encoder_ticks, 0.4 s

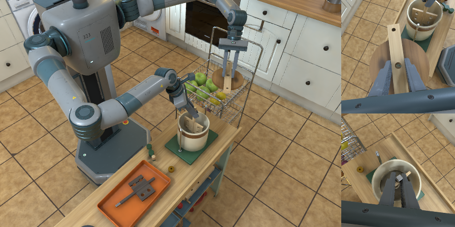R joints 85 18 -90 106 64 -68 -133, 631 86 217, 36 36 -86, 70 -71 0, 13. L joints 100 66 -99 102 -73 64 -28, 634 343 282, 24 -42 -88, -87 -49 -1, 32. Torso joints 723. Base. Camera 1048 -582 1090, -43 51 -75, 77 64 0
3021,2256,1026,3252,2771,1272,536,13,3190,2797,925,3203,1217,2772,1728,32,723,0,0,2048

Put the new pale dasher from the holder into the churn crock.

3014,2256,1022,3251,2763,1276,537,0,3190,2798,925,3203,1217,2772,1728,0,723,0,0,2048
